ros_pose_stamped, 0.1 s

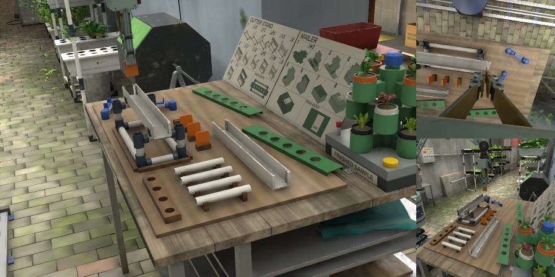R 766 320 249, 2 -1 -100, 0 100 -1, 3. Base. Camera 476 -1287 628, 29 87 -39, 93 -35 -7
pose: {position: {x: 0.7657, y: 0.3200, z: 0.2494}, orientation: {x: 0.001, y: 1.000, z: -0.005, w: 0.008}}
gripper: {position: 0.0028}
base: {forward: 0.0000, left: 0.0000, turn_left: 0.000}

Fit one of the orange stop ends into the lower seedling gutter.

pose: {position: {x: 0.7548, y: 0.3262, z: 0.2348}, orientation: {x: 0.001, y: 1.000, z: -0.002, w: 0.000}}
gripper: {position: 0.0000}
base: {forward: -0.0001, left: 0.0000, turn_left: 0.000}
